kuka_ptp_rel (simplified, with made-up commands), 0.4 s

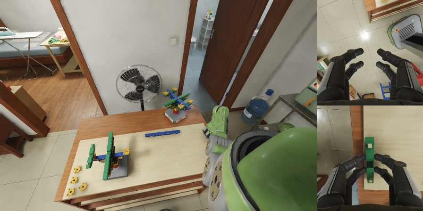R joints 50 30 14 38 150 100 21, 420 -603 854, 0 0 -100, 20 98 0, 17, tips 18 -16 147, 18 17 147, -18 17 147, -18 -17 147. L joints 51 -23 79 58 64 -153 70, 328 497 1046, 0 0 -100, -55 -84 0, 31, tips 18 24 146, 18 -23 146, -18 -24 147, -18 24 146. Torso joints 833. Base. Head -25 45. Camera 107 -36 1683, 64 -30 -70, -42 -91 0

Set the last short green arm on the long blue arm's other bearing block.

R: GRIP(0.1)
R: SET_thumb({thumb_x 0.0, thumb_y 13.2, thumb_z -6.5})
R: SET_index({index_x 0.0, index_y -19.1, index_z -9.3})
R: SET_middle({middle_x 0.0, middle_y -20.0, middle_z -9.3})
R: SET_ring({ring_x 0.0, ring_y 20.2, ring_z -9.2})
L: GRIP(31.8)
